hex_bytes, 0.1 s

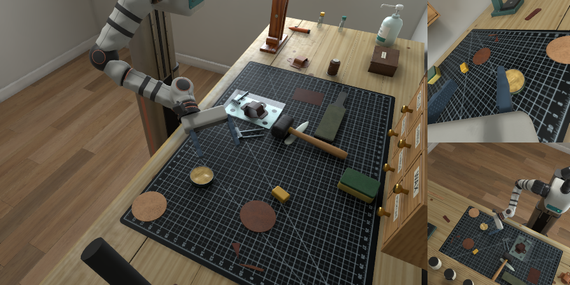R -34 599 552, 31 39 -87, -95 13 -29, 96. Camera 691, 0 71 70, 100 0 0

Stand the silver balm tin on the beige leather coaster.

7D08577D37157A4821000
